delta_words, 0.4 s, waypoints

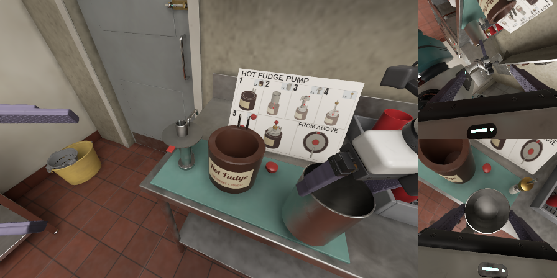R 249 286 175, -1 96 27, 100 0 2, 120. L -200 159 131, 99 7 10, -6 -40 91, 128. Base. Camera 488, 0 67 75, 100 0 0

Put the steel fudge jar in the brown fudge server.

R left 62 up 134 away 65 tipaway 1 ccw 9 close 11 L left 1 B500500500
